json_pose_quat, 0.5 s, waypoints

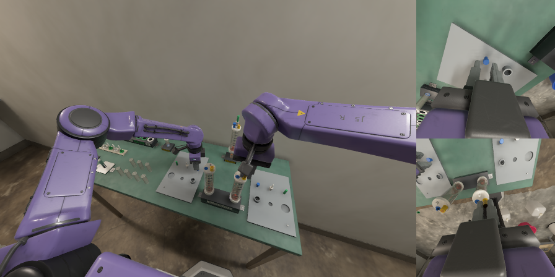R 397 -32 273, 0 0 -100, -5 -100 0, 11. L 533 188 56, 0 0 -100, -95 -30 0, 26. Base. Camera 131 21 643, 71 19 -68, 25 -97 0
{"right": {"position": [0.397, -0.032, 0.273], "rotation": [0.001, 1.000, -0.024, 0.000], "gripper": 0.011}, "left": {"position": [0.533, 0.188, 0.056], "rotation": [0.002, 0.807, -0.591, 0.000], "gripper": 0.026}, "base": [0.000, 0.000, 0.000]}

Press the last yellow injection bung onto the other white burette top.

{"right": {"position": [0.397, -0.031, 0.269], "gripper": 0.000}, "left": {"position": [0.533, 0.188, 0.049], "rotation": [0.002, 0.807, -0.590, 0.001]}}
